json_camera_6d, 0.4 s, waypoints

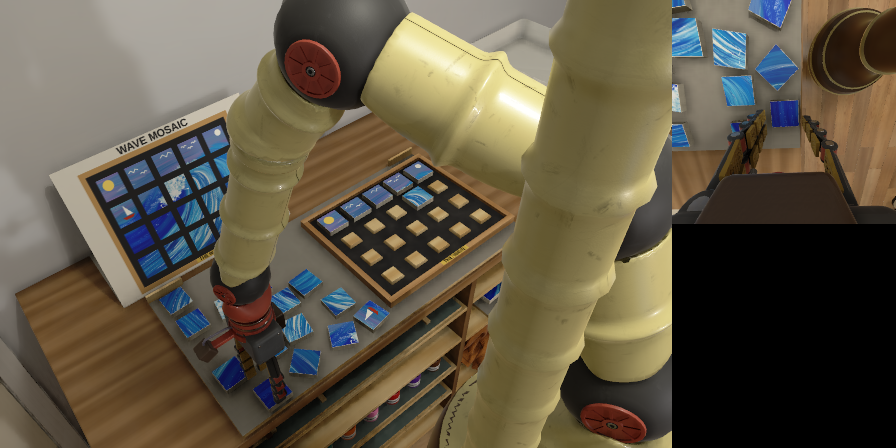R -118 264 982, 4 70 71, 63 53 -57, 59. Base. Camera 940, -5 -71 -70
{"arm": {"position": [-0.118, 0.264, 0.982], "rotation": [0.779, -0.468, 0.417, 0.625, 0.533, -0.570], "gripper": 0.059}, "base": [0.000, 0.000, 0.000]}

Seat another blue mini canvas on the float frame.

{"arm": {"position": [-0.112, 0.285, 1.003], "rotation": [0.773, -0.473, 0.422, 0.632, 0.528, -0.567], "gripper": 0.059}, "base": [0.000, 0.000, 0.000]}
